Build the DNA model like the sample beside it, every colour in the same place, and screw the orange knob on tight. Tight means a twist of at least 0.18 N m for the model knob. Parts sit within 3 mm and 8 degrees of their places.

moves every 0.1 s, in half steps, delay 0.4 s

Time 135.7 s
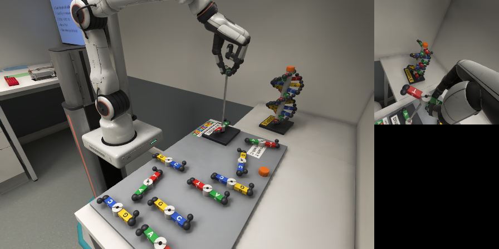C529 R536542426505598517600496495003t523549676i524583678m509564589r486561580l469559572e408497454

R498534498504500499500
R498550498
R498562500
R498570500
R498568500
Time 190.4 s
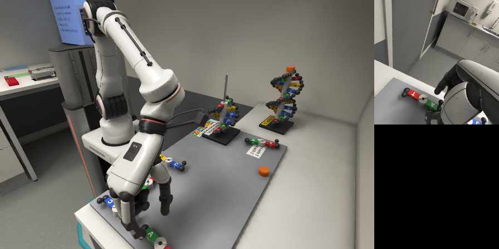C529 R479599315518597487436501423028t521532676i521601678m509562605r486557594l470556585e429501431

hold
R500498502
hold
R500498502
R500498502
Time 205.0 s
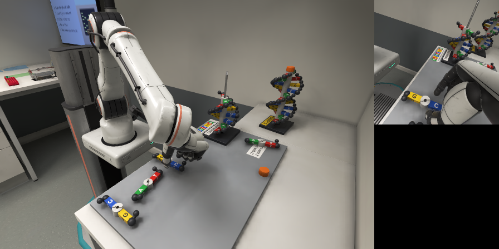C529 R487606377471593521559500581022t522535676i522596678m509561605r486557593l470555584e438509414

Rt499504500i500496500
Rt499504500i500495500
Rt500504500i501495500
Rt500504500i500495500
Rt500504500i500495500
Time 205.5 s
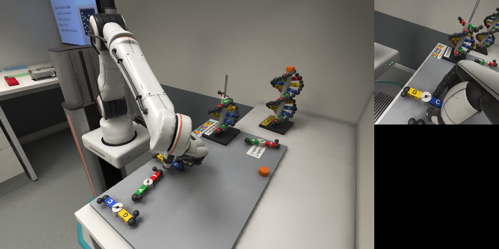C529 R487610377471593521559500581014t522540676i522589678m509562605r486557593l470555584e439510412

Rt500499500i500499500
R498498502t500506498i501494497m500500499r500500499l500500499
R498492502t501513496i502487495m500500495r500500496l501501496
R498480502t502518495i503484494r500500496
R500460500m500500495r500500496l501501496
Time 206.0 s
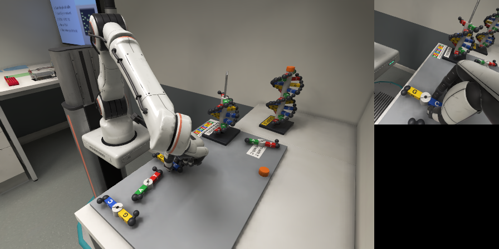C529 R487610377471593521559500581006t521545677i522582679m509562605r486557593l470555584e439510413

R503442505m500500496r500500496l501501497
R525424526500506500500m500500496r500501496l501501497
R549410550500512500500m500500496r500501496l500501497
R562406561500514500500m500500496r500501496l500501497
R562410563500514500500m500500496r500501496l500501497
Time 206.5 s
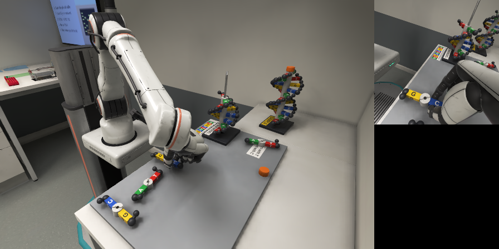C529 R487606377471593521559500581003t521547676i523580677m509562600r486557589l470556580e438509414

R562410561502512500500m500500496r500501497l500501497
R562410561502512500500t503516495m500501496r499502498
R562408561502512500500
R562406561500512498500m500501498r499502498
R560408560500512498500
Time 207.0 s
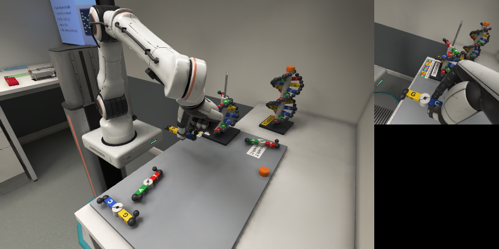C529 R500583389473594523567501575003t521547676i523580677m509562594r486558583l469558575e435504425

R560406560502512498500
R560410560502512498500
R562410563500512498500
R560412564500510498500
R557414566500510498500
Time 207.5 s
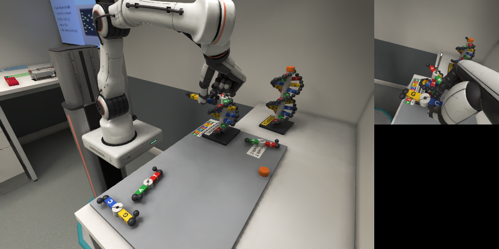C529 R519558405475593526574501567004t521547676i523581678m509564589r485560580l469559573e436502431

R546432553502510498500
R529454537503508497500
R513478515
hold
hold
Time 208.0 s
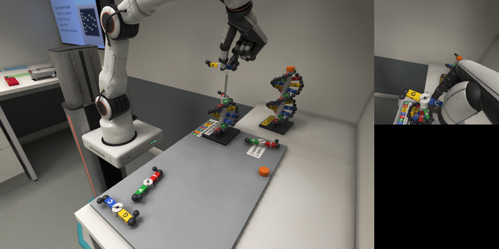C529 R536534422477593528580502560004t521547676i523581678m509564589r485560580l469559573e443504433

hold
hold
hold
hold
R497498497
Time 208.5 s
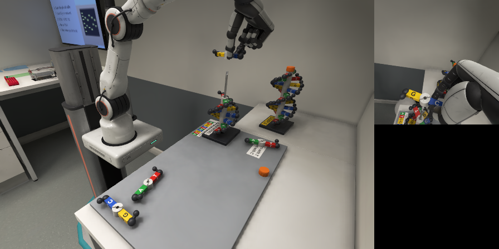C529 R541528427479593529582500557004t521547676i523581678m509564589r485560580l469559573e445505433

hold
R496498499
Rt504516495i502485495r500501499l500500499
hold
R498512502500500502500
R500538502501502506500
R500550500
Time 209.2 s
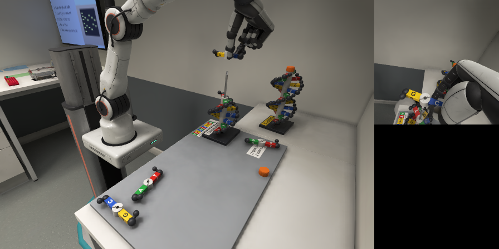C529 R541528427480593530582500557004t521547676i523581678m509564589r485560580l469559573e445505433

R498542500
R496526501498500498500
R496518501497500497500
R498514500
R498512500
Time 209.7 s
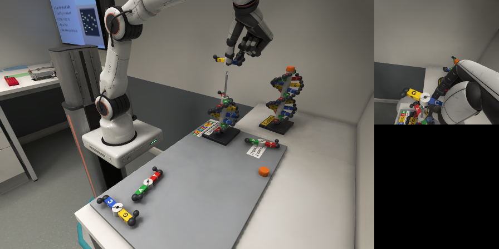C529 R541535427477593530583502556004t522548676i523581678m509564589r486561579l468559572e444504434

R498508500
R496502501
hold
hold
hold
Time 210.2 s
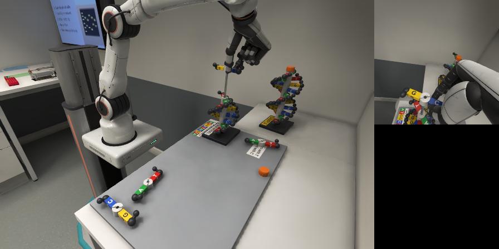C529 R541541427478593529583502556004t522548676i523581678m509564589r486561579l468559572e442503435

R497498497500498498500
R497500497503496495500
R498506498
R498512498502500500500
R498514500
R496516499502500500500t502515496
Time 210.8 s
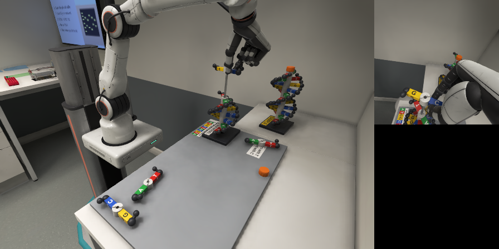C529 R541541427478593529582502557004t522548676i523581678m509564589r486561579l468559572e442503435

R496524499504500501500
R498534498503500503500
R498546500
R498554500
R496558499
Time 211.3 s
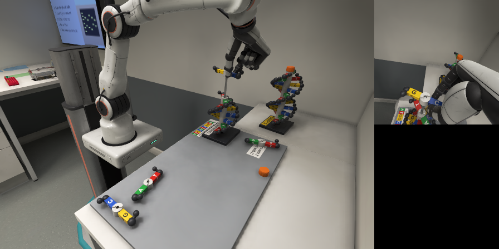C529 R541545427479593531582500558004t523548676i523581678m509564589r486561579l468559572e442503435

R498558500
R498542500502500500500
R498526500504500501500
R497514497
R496506499
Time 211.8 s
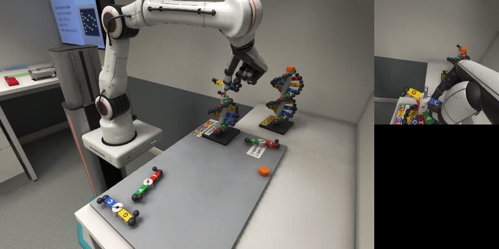C529 R541558427477592532582500558004t522548676i523581678m509564589r486561579l468559572e442503435

hold
R498498500
R498498500
hold
hold
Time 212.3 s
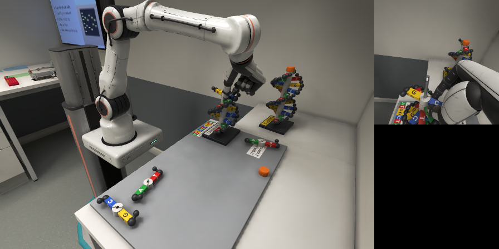C529 R541566427477591534582499558004t523548676i523581678m509564589r486561579l468559572e443504434

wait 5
Rt501515495i502484494
Rt501512497i502487496
R498500500t500505499i501495499
Rt500499500i500501500
Ri500501500
R496496499t501499500i500502500
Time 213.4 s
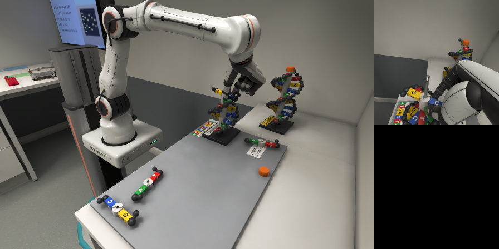C529 R541566427477591534582499558004t522547676i523581678m509564589r486561579l468559572e443504434

R496488499t500498500i499502500
R498478500t500495500i499506500m500500502r500499501l500499501
R498464502t499489500i499512500m500498507r500498506l501498505
R496454499500502500500t499487500i499515500m500499505l502496506
R489452475498520500500t499492500m500499509r500498509l501498507
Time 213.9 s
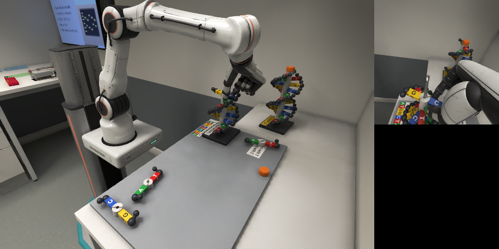C529 R541566427477591534582499558007t523545676i523584678m509564589r486561579l468559572e443504434

R479456448498542500500t500497500m500501506r500500506
R470468432497556497500m499501505r500501505l501500502
R467482427497558497500m499500503r500500503l501500502
R463494426496556499500m500500503r500498504l501500502
R461502426494556501500m500500503r500499502l501500503
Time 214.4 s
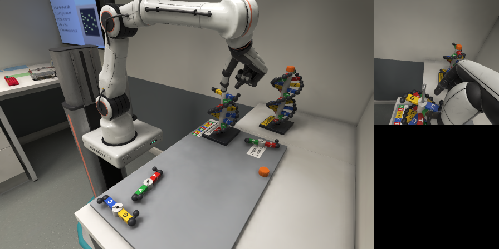C529 R540556423480591535587500549028t521532676i522600678m509562599r486558588l469555580e440503435

R457508425492558500500m500500503r500499501
R455514427494556501500
R451520424493556503500l500500501
R449524423493556503500
R447528425493556503500
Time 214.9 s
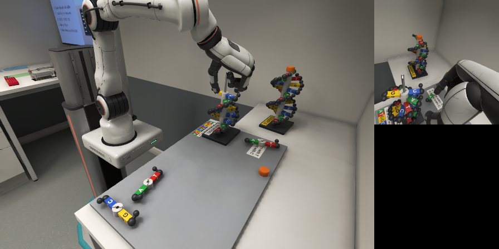C529 R532553404501593538600500498029t521532676i522601678m509562604r486557593l470555583e423498443

R441534424493558505500
R437540425492558507500
R434542426493558505500
R432544428495556505500
R430548429494556507500
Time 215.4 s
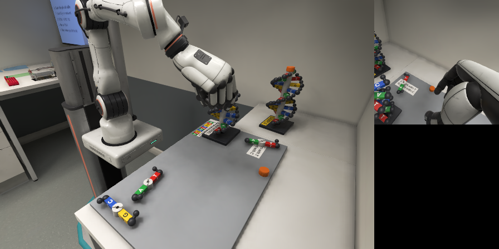C529 R519559383518594529585500447029t521532676i522601678m509562605r486557594l470555585e410497455

R427550433494556507500
R424552434496556507500
R421552440496554507500
R420552444496552507500
R417550449496552507500
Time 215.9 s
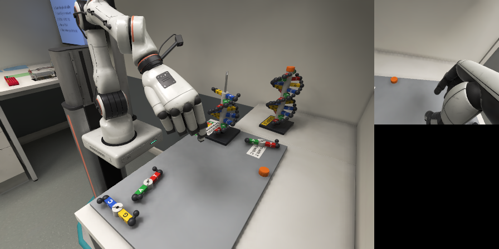C529 R501571363527595515546501411029t521532676i522601678m509562605r486557594l470555585e405498463

R415552451498554508500
R408554453498556508500
R403554458498556508500
R395550465500558508500
R394546471500556508500
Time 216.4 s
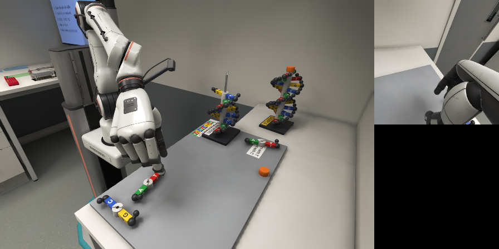C529 R479584347527596500498501400029t521532676i522601678m509562605r486557594l470555585e404498465

R414536481499546506500
R439524489499532506500
R466514495501518506500
R486506499
hold
